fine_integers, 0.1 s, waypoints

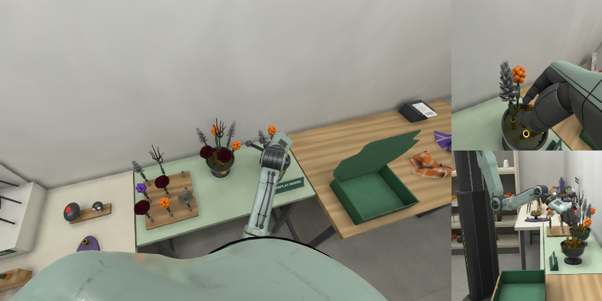R 673 184 205, 27 28 -92, 96 -15 23, 9, tips 20 37 148, 21 76 151, 8 54 79, -14 50 71. Base. Head 33 53. Camera 92 40 936, 50 33 -80, 55 -84 0
67253,18374,20503,-22809,-20215,-6180,893,2030,3663,14840,2078,7553,15052,799,5378,7864,-1360,4978,7068,0,0,0,5769,9257

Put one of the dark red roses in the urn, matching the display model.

63261,18580,24514,-21280,-20992,-5955,1047,1932,3510,14840,2044,7815,15056,800,5277,8315,-1359,4834,7874,-41,0,0,5680,9261
